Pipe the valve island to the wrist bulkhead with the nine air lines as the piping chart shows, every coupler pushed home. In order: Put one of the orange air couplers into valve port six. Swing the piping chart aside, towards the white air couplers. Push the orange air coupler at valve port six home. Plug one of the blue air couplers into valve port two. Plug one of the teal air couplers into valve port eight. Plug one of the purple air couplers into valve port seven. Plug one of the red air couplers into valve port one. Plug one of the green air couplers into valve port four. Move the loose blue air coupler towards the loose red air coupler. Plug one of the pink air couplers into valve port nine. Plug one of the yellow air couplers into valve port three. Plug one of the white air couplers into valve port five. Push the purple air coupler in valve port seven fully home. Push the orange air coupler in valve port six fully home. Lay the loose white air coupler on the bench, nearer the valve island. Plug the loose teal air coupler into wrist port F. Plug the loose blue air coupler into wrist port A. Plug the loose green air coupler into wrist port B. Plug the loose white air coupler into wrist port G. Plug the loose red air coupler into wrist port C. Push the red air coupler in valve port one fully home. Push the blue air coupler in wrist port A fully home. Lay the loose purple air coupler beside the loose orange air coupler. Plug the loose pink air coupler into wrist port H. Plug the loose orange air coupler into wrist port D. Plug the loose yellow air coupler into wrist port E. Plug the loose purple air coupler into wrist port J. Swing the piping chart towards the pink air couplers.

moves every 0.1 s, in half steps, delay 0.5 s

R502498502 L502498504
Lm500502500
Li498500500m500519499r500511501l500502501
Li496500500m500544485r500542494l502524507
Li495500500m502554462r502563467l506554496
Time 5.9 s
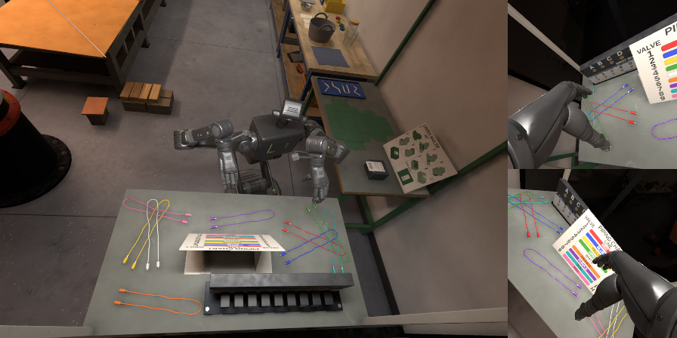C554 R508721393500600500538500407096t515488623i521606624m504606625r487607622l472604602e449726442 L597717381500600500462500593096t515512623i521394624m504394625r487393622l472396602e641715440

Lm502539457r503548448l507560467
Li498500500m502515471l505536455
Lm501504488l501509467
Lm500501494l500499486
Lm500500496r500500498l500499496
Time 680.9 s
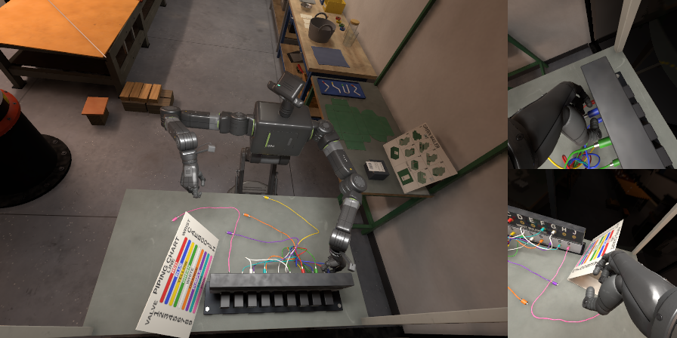C554 R480725373536593495488500401014t517526606i517568608m507543574r490540566l478539560e430711464 L626767307461585464410457496015t516475607i517434608m506456567r490458558l478460553e654720395

L504494502r500500502
L504492505r500500502
L506486508r500500502
L510474512
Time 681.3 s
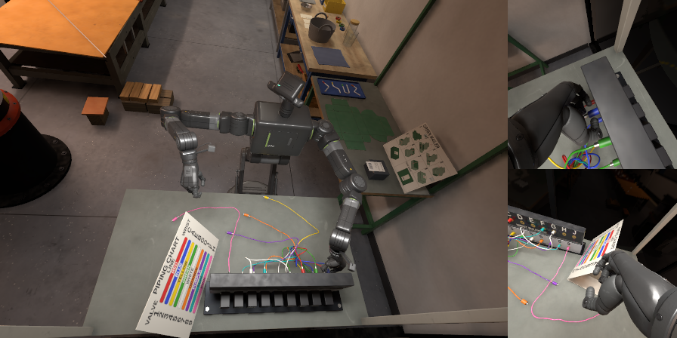C554 R480725373536593495488500401014t517526606i517568608m507543574r490540566l478539560e430711464 L626766307461585464410457496015t517474606i517432608m506457574r490459562l479461558e654720395

L511462520e523476507
L494452531501500494500e518472506
L476446537501500492500
L465452536500500490500
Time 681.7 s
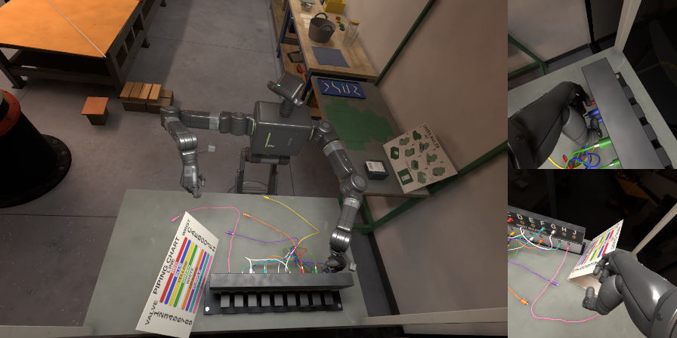C554 R480725373536593495488500401014t517526606i517568608m507543574r490540566l478539560e430711464 L626766307461585464410457496014t517474606i517432608m506457574r490459565l479461560e654720395

L470464529501500492500
L481480518
hold
hold
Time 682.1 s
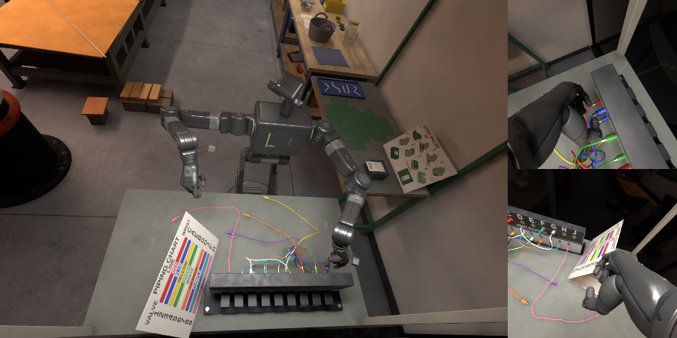C554 R480724373536593495488500401014t517526606i517568608m507543574r490540566l478539560e430711464 L626758311463586464409459496014t517474606i517432608m506457574r490459566l479461560e658716396

hold
hold
B500498500
B500492500
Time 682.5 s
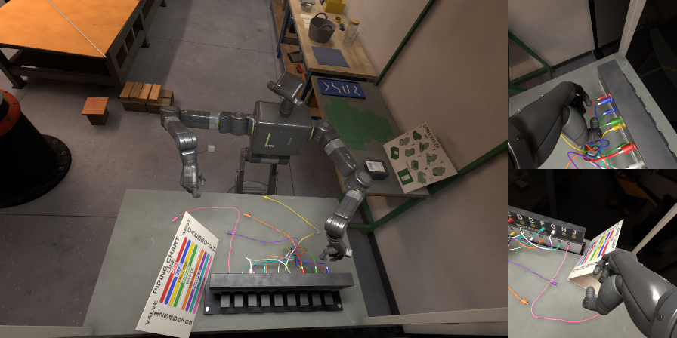C554 R479725373536593495488500401014t517526606i517568608m507543574r490540566l478539560e430711464 L621752316467587464407463495014t517474606i517432608m506457574r490459566l479461560e657713396

B500484500
B500475500
B500466499
B500458499
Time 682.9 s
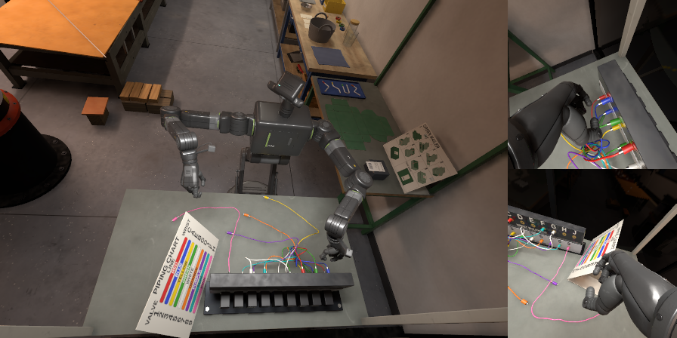C554 R480725373536593495488500401014t517526606i517568608m507543574r490540566l478539560e430711464 L621752315467587464407463495014t517474606i517432608m506457574r490459566l479461560e657713396

B500452499
B500447500
B499443500
B499440500
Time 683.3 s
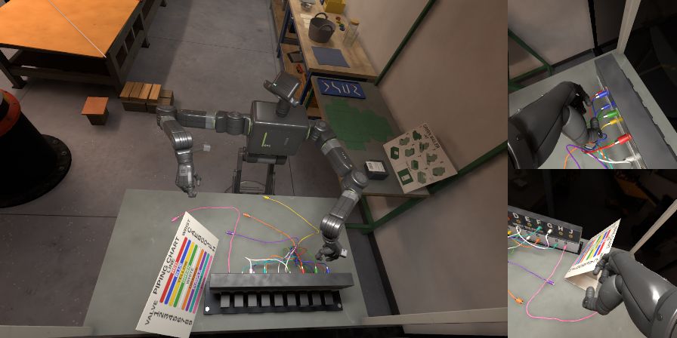C554 R473724373535593495488500401014t517526606i517568608m507543574r490540566l478539560e424711463 L614753315466587464408462495014t517474606i517432608m506457574r490459566l479461560e651713395

B500438499
B500438499
B500439499
B500442499
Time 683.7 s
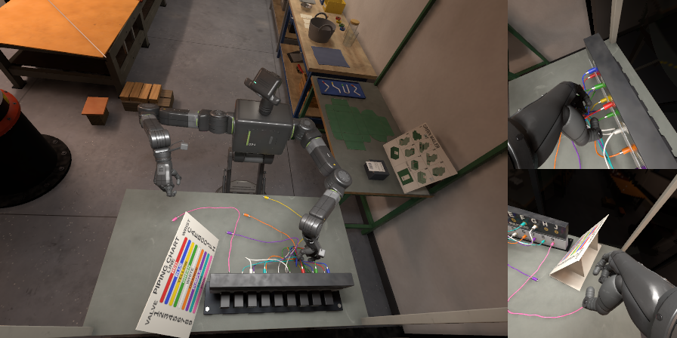C554 R451725372536593495487500401014t517526606i517568608m507543574r490540566l478539560e405711463 L592753314466587465407463496014t517474606i517432608m506457574r490459566l479461560e632713394

B500446499
B499449500
B500456500
B500463500
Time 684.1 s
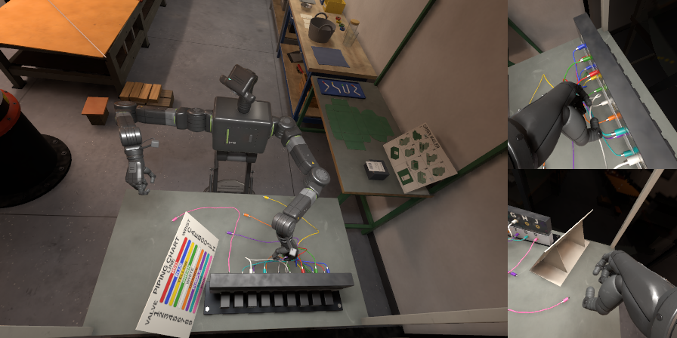C554 R425725371536593495487500401014t517526606i517568608m507543574r490540566l478539560e379711462 L566753313467587465407463496014t517474606i517432608m506457574r490459566l479461560e606713393

B500470499
B500479500
B500488500
hold
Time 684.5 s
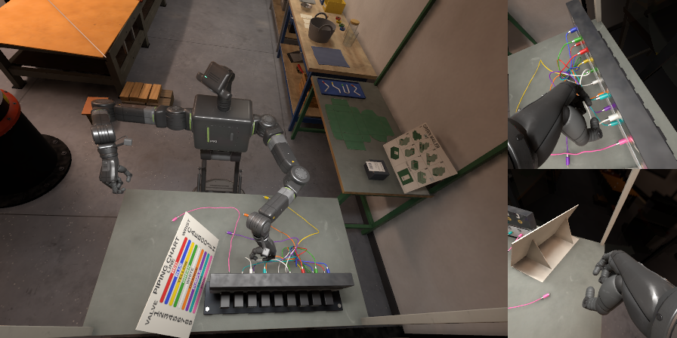C554 R402725371536593495487500401014t517526606i517568608m507543574r490540566l478539560e356711461 L543753312467587465407463496014t517474606i517432608m506457574r490459566l479461560e582713392

hold
hold
hold
hold
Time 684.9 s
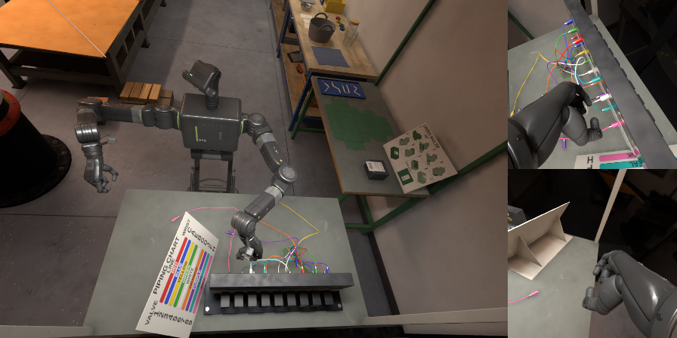C554 R390725370536593495487500401014t517526606i517568608m507543574r490540566l478539560e343711461 L531752311467587465407463496014t517474606i517432608m506457574r490459566l479461560e569713392

hold
hold
hold
hold
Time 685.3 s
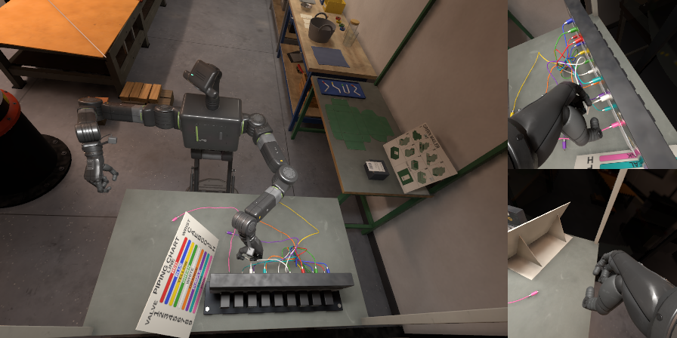C554 R391724370535593495487500401014t517526606i517568608m507543574r490540566l478539560e342711461 L532753312466587465407462496014t517474606i517432608m506457574r490459566l479461560e568713392

hold
hold
E506500
E526500
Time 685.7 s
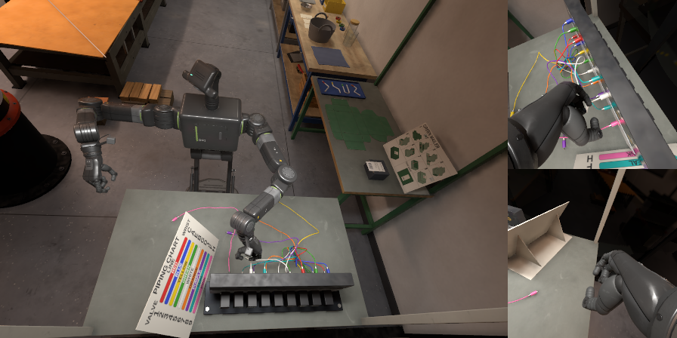C554 R390725370536593495487500401014t517526606i517568608m507543574r490540566l478539560e342711461 L531752311466587465407463496014t517474606i517432608m506457574r490459566l479461560e568713391

E558500
E592500
E615500
E621500
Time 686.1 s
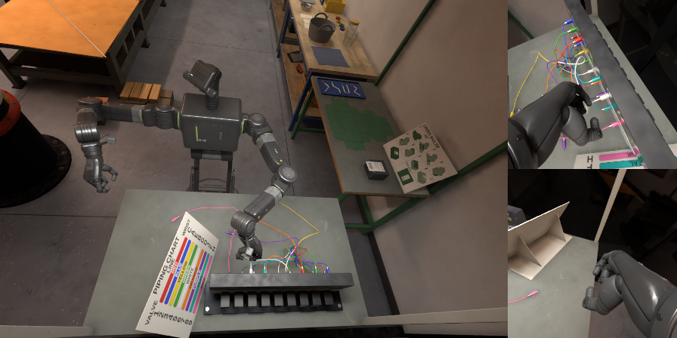C554 R390725370536593495487500401014t517526606i517568608m507543574r490540566l478539560e342711461 L531753311466587465407463496014t517474606i517432608m506457574r490459566l479461560e568713391

E607500
E578500
hold
hold
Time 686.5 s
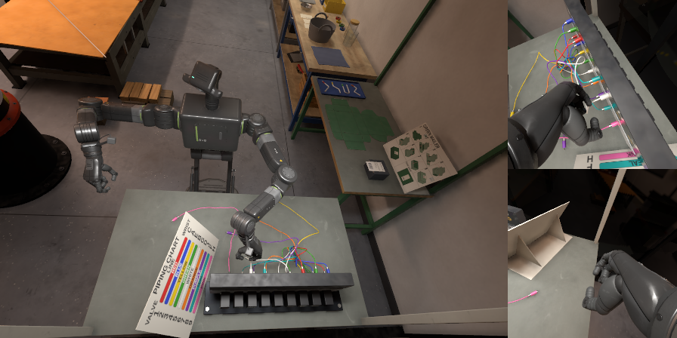C554 R390725370536593495487500401014t517526606i517568608m507543574r490540566l478539560e342711461 L531753311466587465407463496014t517474606i517432608m506457574r490459566l479461560e568713391

hold
hold
hold
hold
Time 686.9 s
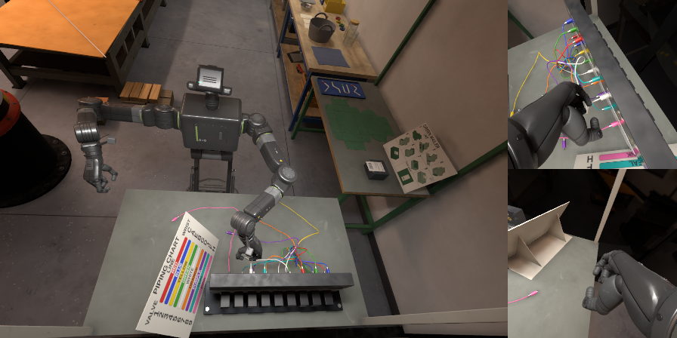C554 R390725370536593495487500401014t517526606i517568608m507543574r490540566l478539560e342711461 L531753311466587465407463496014t517474606i517432608m506457574r490459566l479461560e568713391

hold
L501504512500510498500
L499510522500520496500
L499518532498530494500
L496520536498536492500
L496522538498540492500
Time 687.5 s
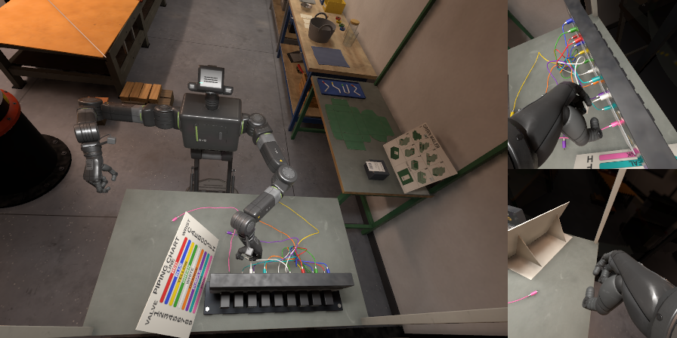C554 R390725370536593495487500401014t517526606i517568608m507543574r490540566l478539560e342711461 L531753311466587465407463496014t517474606i517432608m506457574r490459566l479461560e568713391

L496524540498540492500
L496524538496540492500
L496522538496540492500
L496522538496540494500e539504528
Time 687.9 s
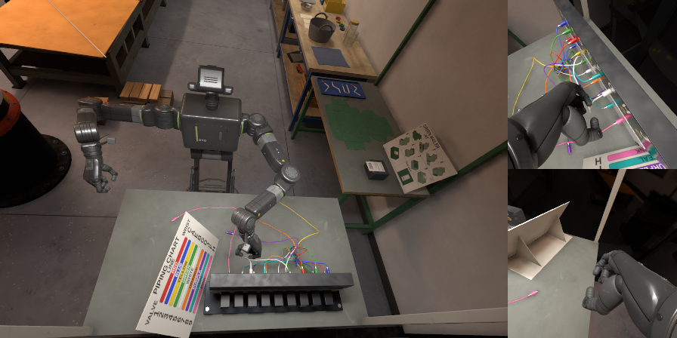C554 R390725370536593495487500401014t517526606i517568608m507543574r490540566l478539560e342711461 L531755316464588469407466510014t517474606i517432608m506457574r490459566l479461560e572714393

L496522538496538494500
L496522538496538494500
L496522540496540494500
L496524538494540494500
